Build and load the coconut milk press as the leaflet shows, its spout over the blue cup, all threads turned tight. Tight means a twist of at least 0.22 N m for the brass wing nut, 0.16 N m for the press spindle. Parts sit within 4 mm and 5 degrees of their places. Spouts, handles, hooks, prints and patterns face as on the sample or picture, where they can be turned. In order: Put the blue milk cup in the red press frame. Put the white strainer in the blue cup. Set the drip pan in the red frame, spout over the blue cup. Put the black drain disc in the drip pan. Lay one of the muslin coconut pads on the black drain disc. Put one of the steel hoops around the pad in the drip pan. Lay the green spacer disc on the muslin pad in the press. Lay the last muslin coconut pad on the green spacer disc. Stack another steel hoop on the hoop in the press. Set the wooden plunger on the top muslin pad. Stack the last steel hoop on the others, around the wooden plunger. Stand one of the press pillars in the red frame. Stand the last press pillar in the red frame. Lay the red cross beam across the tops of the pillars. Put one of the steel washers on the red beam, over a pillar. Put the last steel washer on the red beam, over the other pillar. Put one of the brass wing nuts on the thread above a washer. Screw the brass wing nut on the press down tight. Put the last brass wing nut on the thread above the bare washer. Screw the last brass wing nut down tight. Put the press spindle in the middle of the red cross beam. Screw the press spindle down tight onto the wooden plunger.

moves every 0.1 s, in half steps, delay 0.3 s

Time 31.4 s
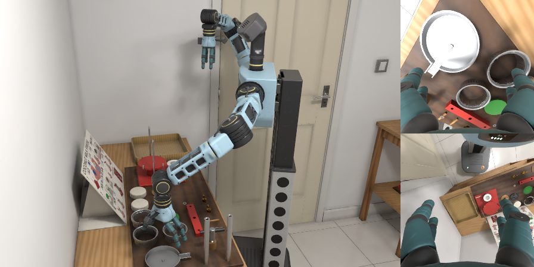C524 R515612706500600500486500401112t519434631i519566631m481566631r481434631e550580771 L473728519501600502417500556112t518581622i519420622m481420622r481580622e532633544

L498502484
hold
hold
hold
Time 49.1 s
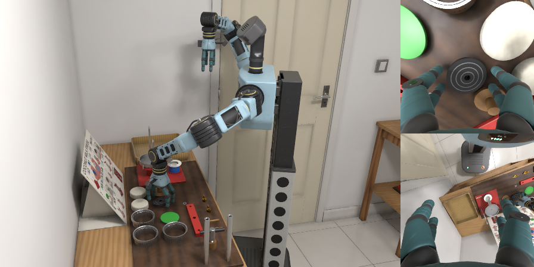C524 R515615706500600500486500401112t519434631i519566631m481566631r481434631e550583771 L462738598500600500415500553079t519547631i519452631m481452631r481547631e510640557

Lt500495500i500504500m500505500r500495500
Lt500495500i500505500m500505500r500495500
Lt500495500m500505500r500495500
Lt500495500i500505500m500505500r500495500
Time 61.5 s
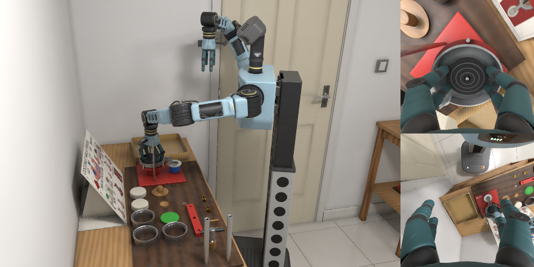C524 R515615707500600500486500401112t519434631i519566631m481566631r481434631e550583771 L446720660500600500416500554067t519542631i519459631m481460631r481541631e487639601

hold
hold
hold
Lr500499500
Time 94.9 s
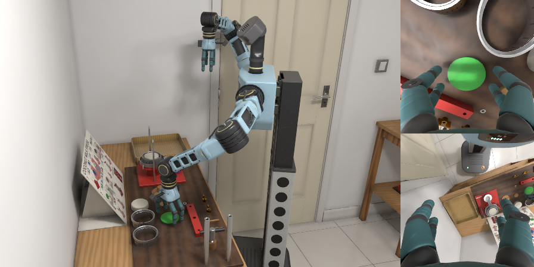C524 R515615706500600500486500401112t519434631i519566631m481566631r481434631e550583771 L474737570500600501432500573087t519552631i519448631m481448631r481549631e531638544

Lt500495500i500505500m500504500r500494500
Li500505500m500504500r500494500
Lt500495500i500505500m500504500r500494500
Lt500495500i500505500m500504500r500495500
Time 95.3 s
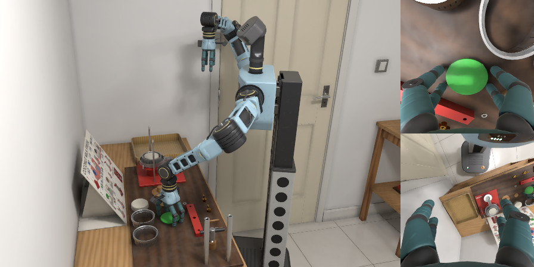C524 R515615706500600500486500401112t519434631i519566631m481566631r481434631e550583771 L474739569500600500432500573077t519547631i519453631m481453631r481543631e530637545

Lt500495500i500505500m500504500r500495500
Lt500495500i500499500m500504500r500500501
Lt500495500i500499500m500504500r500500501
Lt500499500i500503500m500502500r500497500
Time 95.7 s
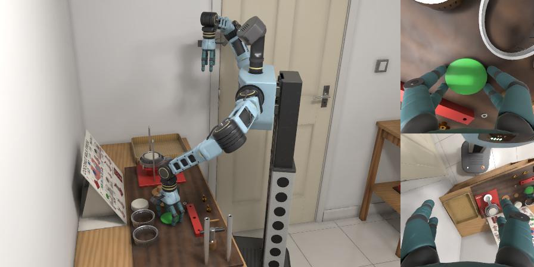C524 R515615706500600500486500401112t519434631i519566631m481566631r481434631e550583771 L474739569500600500432500573068t519541631i519457631m481457631r481539631e530637545

Lt500496500i500511500m500508500r500491499
Lt500493499i500516499m500514499r500486498
Lt500491499i500516499m500515499r500485498
hold
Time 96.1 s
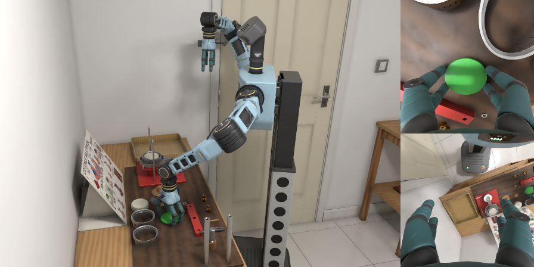C524 R515615706500600500486500401112t519434631i519566631m481566631r481434631e550583771 L474739569500600500432500573066t519539631i519457631m481458631r481538631e530637545

Lm500513499
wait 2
L499476506
L498452514
L491422535500498500500
L484402556500496500500
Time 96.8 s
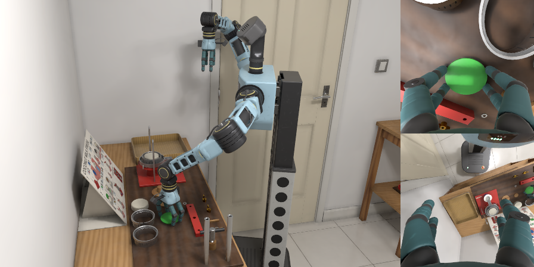C524 R515615706500600500486500401112t519434631i519566631m481566631r481434631e550583771 L474738570500600501432500573064t519538631i519458631m481459631r481537631e530637545

L477392580498494500500
L471390595498492498500
L469390605500492498500
L469390607500492498500
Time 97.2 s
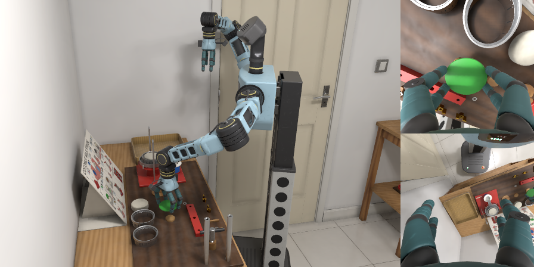C524 R515615706500600500486500401112t519434631i519566631m481566631r481434631e550583771 L471722578499600500430499572064t519538631i519458631m481459631r481537631e532635544

L469390607500492500500
L469390605500492500500
L469390605500492500500e425470548
L469390607500492500500e421462558
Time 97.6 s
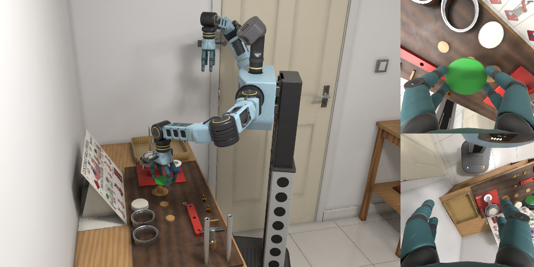C524 R515615706500600500486500401112t519434631i519566631m481566631r481434631e550583771 L465703597500600500426500568064t519538631i519458631m481459631r481537631e522632548

L469394609500490500500
L466402614500490500500
L463422624502490500500
L461444634502490500500
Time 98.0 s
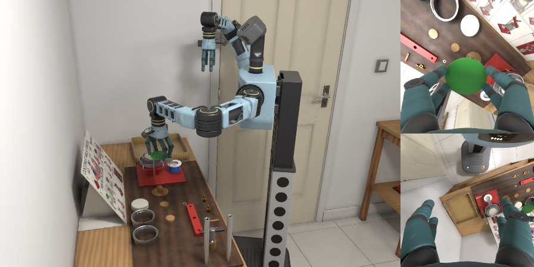C524 R515615706500600500486500401112t519434631i519566631m481566631r481434631e550583771 L459683616500600499423500564064t519538631i519458631m481459631r481537631e509626558

L461468636502490500500
L462488628500490500500
L469520605500492500500
L477552580502494502500
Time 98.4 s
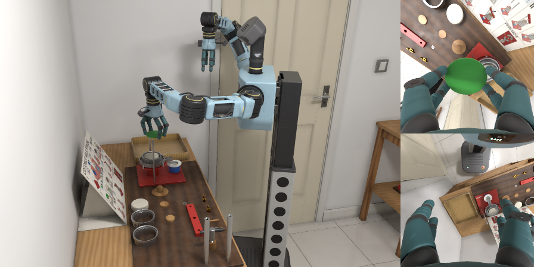C524 R515615707500600500486500401112t519434631i519566631m481566631r481434631e550583771 L452671639500600499419501558064t519538631i519458631m481459631r481537631e495621576

L484592554502496502500
L489622537502496502500
L493638523e492556529
L496636518e494554527
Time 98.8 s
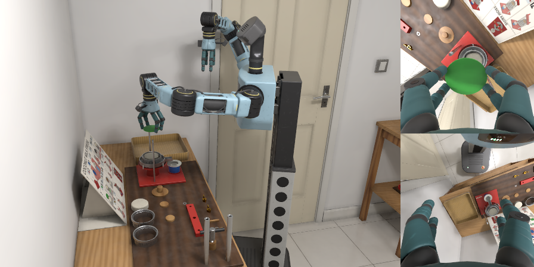C524 R515615707500600500486500401112t519434631i519566631m481566631r481434631e550583771 L448679656501600499416501555064t519538631i519458631m481459631r481537631e488624592

L499612510
L499584504
L502548500
L503522496
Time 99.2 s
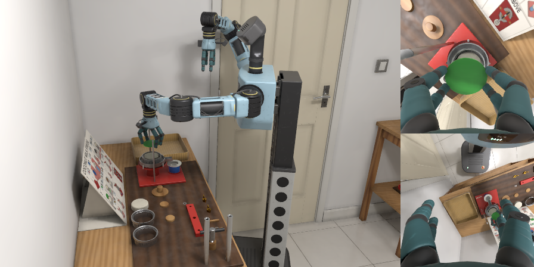C524 R515615707500600500486500401112t519434631i519566631m481566631r481434631e550583771 L446704661501600499416501554064t519538631i519458631m481459631r481537631e487633598

hold
hold
hold
hold
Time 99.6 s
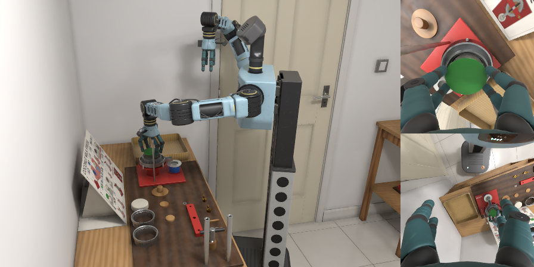C524 R515615707500600500486500401112t519434631i519566631m481566631r481434631e550583771 L446708661501600499416501554064t519538631i519458631m481459631r481537631e487636598

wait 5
L503500496
hold
hold
hold
hold
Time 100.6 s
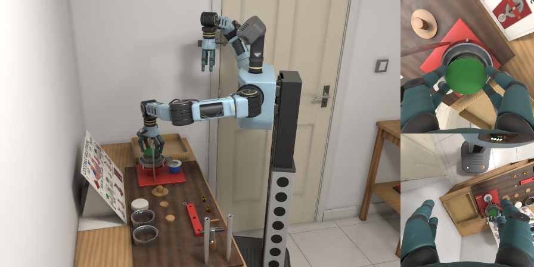C524 R515615707500600500486500401112t519434631i519566631m481566631r481434631e550583771 L446708660500600500416501554064t519538631i519458631m481459631r481537631e487636598

L500502500
L500504502
L500506502
L502508502
L502508502
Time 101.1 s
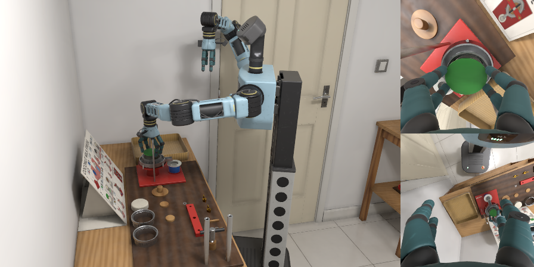C524 R515615707500600500486500401112t519434631i519566631m481566631r481434631e550583771 L446709660500600500416501554064t519538631i519458631m481459631r481537631e487637598

L502508500
L502508500
L502508498
hold
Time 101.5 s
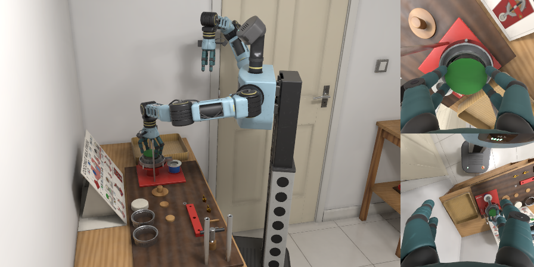C524 R515615707500600500486500401112t519434631i519566631m481566631r481434631e550583771 L446710661500600499416501554064t519538631i519458631m481459631r481537631e487637599

hold
hold
Lt500494499i500511499m500510499r500490499
Lt500498500i500504500m500503500r500496500
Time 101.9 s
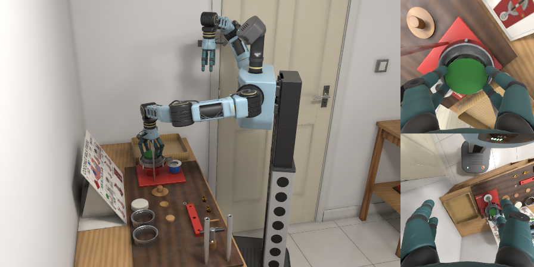C524 R515615707500600500486500401112t519434631i519566631m481566631r481434631e550583771 L446712661500600499416501554065t519539631i519458631m481459631r481537631e487638599

Lt500501500i500499500m500499500r500501500
Lt500503500i500497500m500497500r500503500
Lt500505500i500495500m500495500r500505500
Lt500515500i500486500m500486500r500517500
Lt500513500i500489500m500489500r500515500
Lt500509500i500494500m500493500r500511500
hold
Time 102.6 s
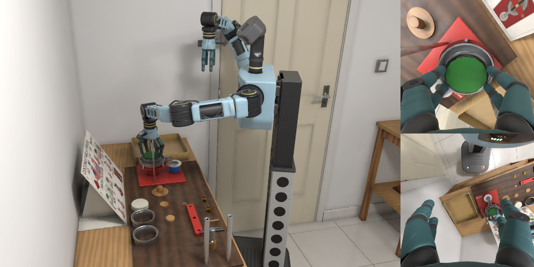C524 R515615707500600500486500401112t519434631i519566631m481566631r481434631e550583771 L446712661500600500416501554077t519545631i519452631m481453631r481543631e487638599

Li500501500r500501500
L502496500i500501500
L502478498
L502454498
L503422494
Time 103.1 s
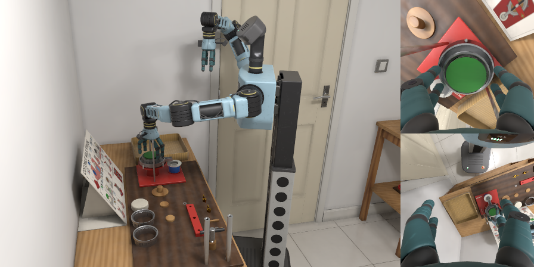C524 R515615707500600500486500401112t519434631i519566631m481566631r481434631e550583771 L446711661500600499416501554092t519554631i519446631m481446631r481554631e487638599

L503396490500498500500
L500374482
L501366478
L500374468
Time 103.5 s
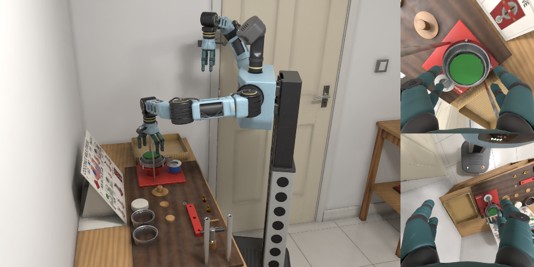C524 R515615707500600500486500401112t519434631i519566631m481566631r481434631e550583771 L446700660500600500416500554091t519554631i519446631m481446631r481554631e487632597

L500392458500498500500
L498426439500496498500
L497462419500494498500
L496502398
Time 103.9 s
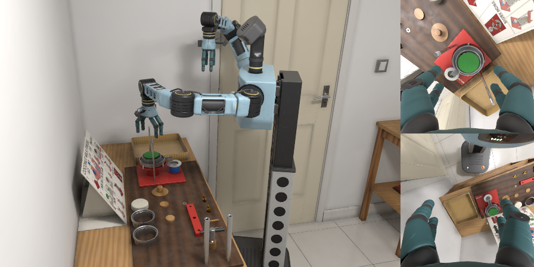C524 R515615707500600500486500401112t519434631i519566631m481566631r481434631e550583771 L445677655499600500415500553091t519554631i519446631m481446631r481554631e489623591

L494536384500494500500
L495570386498494500500
L496592395498494500500
L497604405498494500500
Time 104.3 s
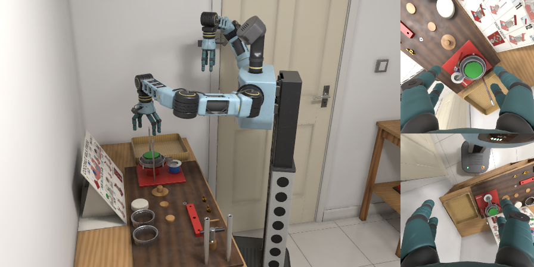C524 R515615707500600500486500401112t519434631i519566631m481566631r481434631e550583771 L444675638500600501413500550091t519554631i519446631m481446631r481554631e493623579

L496608409500494500500e528534457
L496610411500494502500
L496610411500496502500
L496610411500496502500
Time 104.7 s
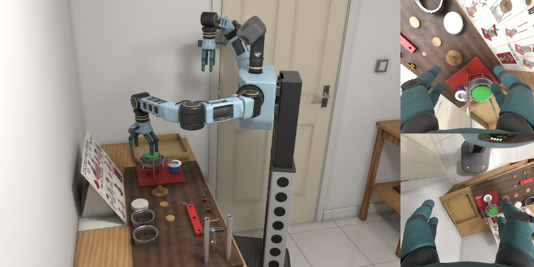C524 R515615707500600500486500401112t519434631i519566631m481566631r481434631e550583771 L443693620501600500412500547091t519554631i519446631m481446631r481554631e499630569

L496610411500496502500
L498604415500494502500
L498594423
L498574439
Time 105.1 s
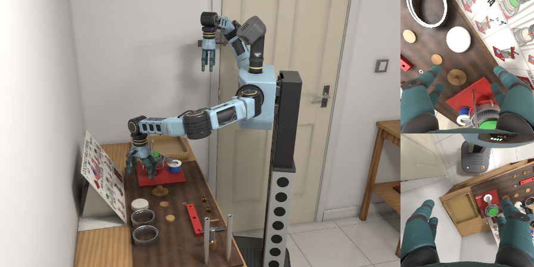C524 R515615706500600500486500401112t519434631i519566631m481566631r481434631e550583771 L441713603500600500410500544091t519554631i519446631m481446631r481554631e503637564

L500552456500498502500
L501528476
hold
hold
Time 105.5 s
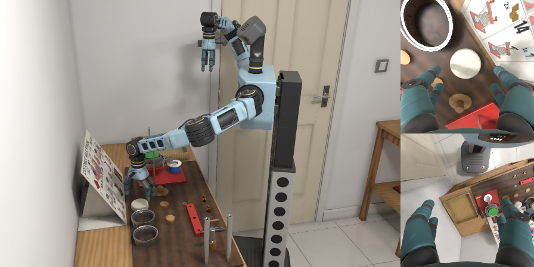C524 R515615706500600500486500401112t519434631i519566631m481566631r481434631e550583771 L440729591500600501409500542091t519554631i519446631m481446631r481554631e505642563

L502498502
hold
hold
hold
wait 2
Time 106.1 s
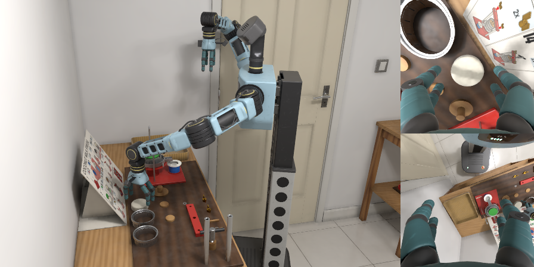C524 R515615706500600500486500401112t519434631i519566631m481566631r481434631e550583771 L440730590499600500409499542091t519554631i519446631m481446631r481554631e505643563

L502498502
hold
L502498502
L502498502
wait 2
L502508500t500495500i500504500m500504500r500496500
L504518501
L504524503t500495500i500504500m500504500
L504526503t500495500i500504500m500504500r500496500
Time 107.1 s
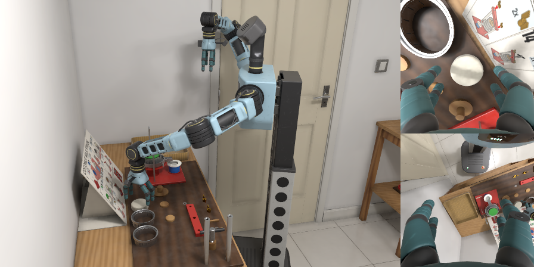C524 R515615706500600500486500401112t519434631i519566631m481566631r481434631e550583771 L440730590499600500409499542090t519553631i519447631m481447631r481553631e505643563

L502522502t500495500i500505500m500504500r500496500
L502514500t500495500m500504500
L502506500t500495500i500505500m500504500r500496500
Lt500495500i500505500m500504500r500496500
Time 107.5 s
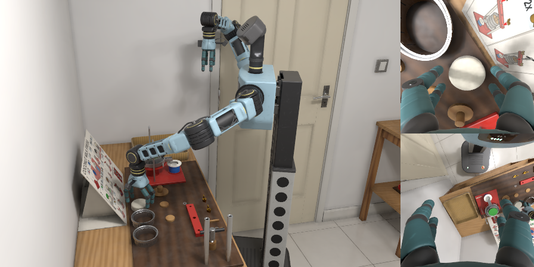C524 R515615706500600500486500401112t519434631i519566631m481566631r481434631e550583771 L440735591500600500409499542079t519546631i519452631m481451631r481549631e504645565

Lt500495500i500505500m500504500r500496500
Lt500495500i500505500m500504500r500496500
Lt500495500i500505500m500504500r500496500
Lt500495500i500505500m500505500r500496500
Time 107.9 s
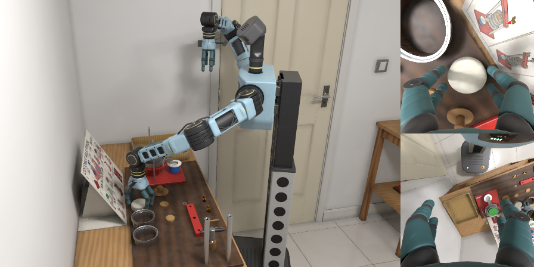C524 R515615706500600500486500401112t519434631i519566631m481566631r481434631e550583771 L440736590499600500409499542067t519541631i519457631m481456631r481545631e504645565

Lt500495500i500505500r500496500
Lt500501500i500505500m500505500r500496500
Li500500499m500505500r500496500
Lm500505500r500495500
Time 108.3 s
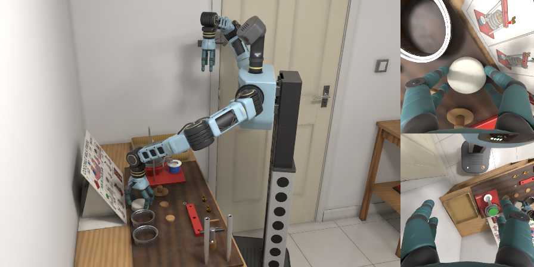C524 R515615706500600500486500401112t519434631i519566631m481566631r481434631e550583771 L440736591499600500409499542058t519535631i519461631m481461631r481540631e504645565

Li500499500m500505500r500495500
Lm500500499r500495500
Lt500497499i500504500m500504499r500497499
Lt500494500i500510500m500509499r500492499
Lt500491499i500515498m500515498r500487498
Lr500486498
Lt500492499
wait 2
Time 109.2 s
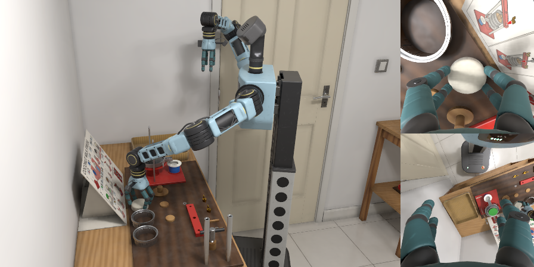C524 R515615706500600500486500401112t519434631i519566631m481566631r481434631e550583771 L440736590499600500409499542053t519535631i519465631m481466631r481534631e504645565

L503478506
L504452515
L504422531
L506398545500502500500e499458490
L506382561500504498500e494456497
L506374572500504498500e492454503
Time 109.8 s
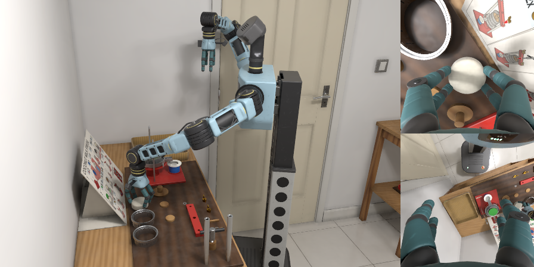C524 R515615706500600500486500401112t519434631i519566631m481566631r481434631e550583771 L440731592499600500409499542053t519535631i519465631m481466631r481534631e505643563

L507372578500504498500e484458512
L507370578498504500500e479456517
L507370578498504498500
L509370578500504498500
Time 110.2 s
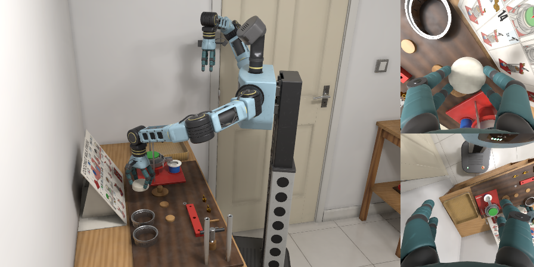C524 R515615706500600500486500401112t519434631i519566631m481566631r481434631e550583771 L441710603499600501410499544053t519535631i519465631m481466631r481534631e504634563

L509372580500506498500
L509376582
L508396592500506500500
L510420602500506498500
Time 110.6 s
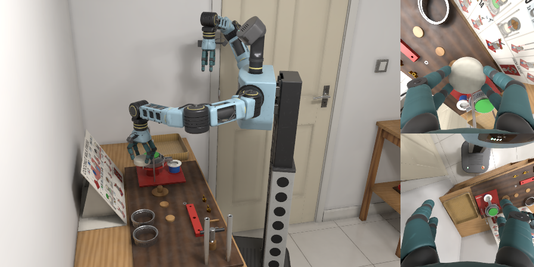C524 R515615706500600500486500401112t519434631i519566631m481566631r481434631e550583771 L442687616499600500411499546053t519535631i519465631m481466631r481534631e500627567

L512452617500506498500
L511480625500506500500e462484586
L511514614500506500500e466496582
L509544594500506500500
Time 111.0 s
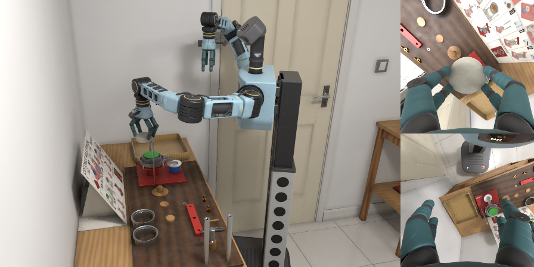C524 R515615706500600500486500401112t519434631i519566631m481566631r481434631e550583771 L444670633500600500413500549053t519535631i519465631m481466631r481534631e494621579

L509582570
L507614549
L506628533502502500500
L505624523
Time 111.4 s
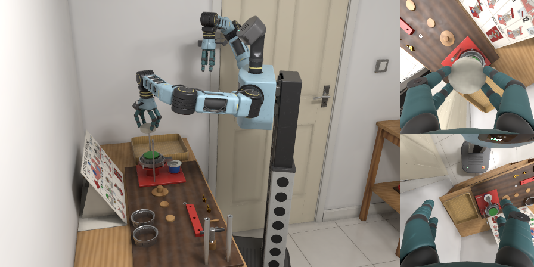C524 R515615707500600500486500401112t519434631i519566631m481566631r481434631e550583771 L446676655501600499415501552053t519535631i519465631m481466631r481534631e489622592

L504602515
L503576506
L504544503
hold
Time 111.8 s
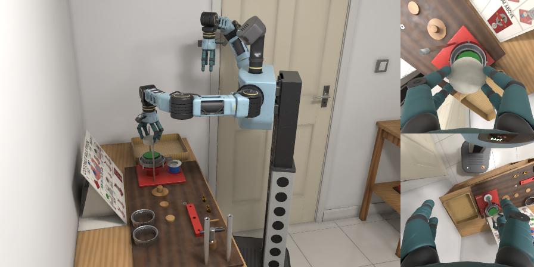C524 R515615707500600500486500401112t519434631i519566631m481566631r481434631e550583771 L446697660501600499415501553053t519535631i519465631m481466631r481534631e487632597

L502504498
hold
hold
hold
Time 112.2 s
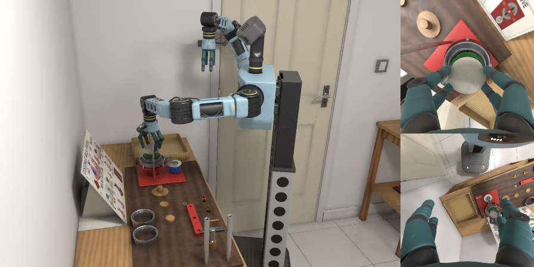C524 R515615707500600500486500401112t519434631i519566631m481566631r481434631e550583771 L446703661501600500415501553053t519535631i519465631m481466631r481534631e487634598

L502498498
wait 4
L502498498
L503498496
hold
hold
hold
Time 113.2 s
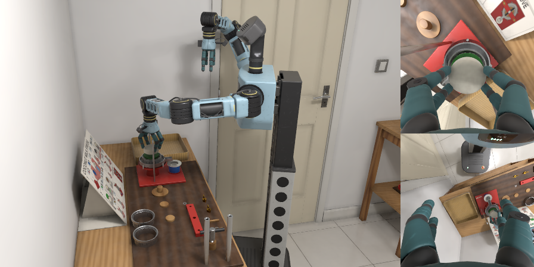C524 R515615707500600500486500401112t519434631i519566631m481566631r481434631e550583771 L446703660501600500415501553053t519535631i519465631m481466631r481534631e487634597

L502500500
L502502500
L502506500
L502508498
L502508498
L502508498
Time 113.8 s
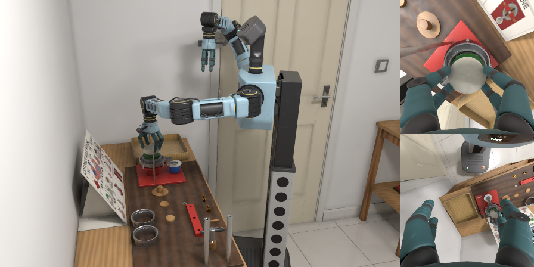C524 R515615707500600500486500401112t519434631i519566631m481566631r481434631e550583771 L446703660501600500415501553053t519535631i519465631m481466631r481534631e487635597

L502508500
L502508500
L502508498
hold
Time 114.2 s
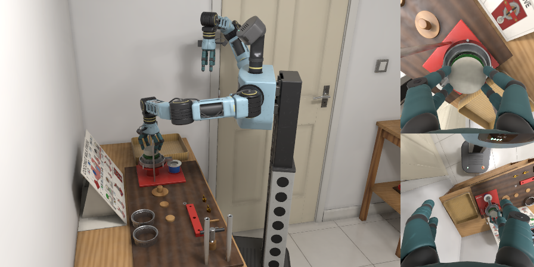C524 R515615707500600500486500401112t519434631i519566631m481566631r481434631e550583771 L446705660501600500415501553053t519535631i519465631m481466631r481534631e487635597

hold
hold
Lt500495500i500508500m500509499r500491499
L502500500t500498500i500503500m500503500r500497500
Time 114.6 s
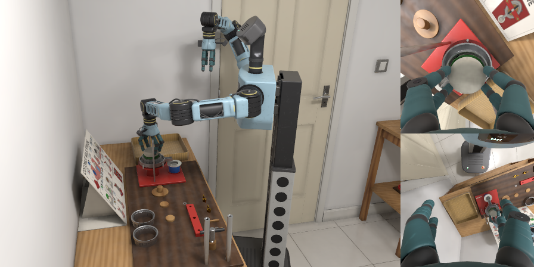C524 R515615707500600500486500401112t519434631i519566631m481566631r481434631e550583771 L446707660501600500415501553053t519535631i519465631m481466631r481534631e487636598

Lt500501500i500499500m500499500r500501500
Lt500503500i500497500m500497500r500503500
Lt500505500i500495500m500495500r500505500
Lt500517500i500483500m500483500r500518500
Lt500528499i500472499m500472499r500528499
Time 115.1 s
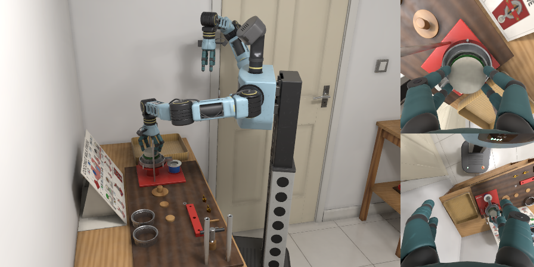C524 R515615707500600500486500401112t519434631i519566631m481566631r481434631e550583771 L446707660500600500415501553056t519536631i519464631m481464631r481535631e487636598

Lt500522500i500476499m500475499r500525499
L502498498t500514499i500485499m500484499r500516499
Lt499504500m500494500
Lr500502500
